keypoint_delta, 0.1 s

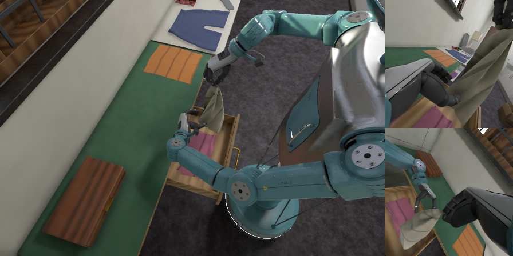R 113 624 596, 0 100 0, -99 0 -15, 0, tips 15 41 123, 22 55 125, 5 57 125. L 67 800 553, 75 42 50, 55 0 -83, 46, tips 15 -16 124, 21 -78 125, 4 -77 125. Base. Camera 1696, 3 85 53, 100 -4 0

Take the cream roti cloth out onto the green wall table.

R500500500t502513495i499490496m500495498 L505502504503500495498500503t500501500i500500500m500500500 B500500500
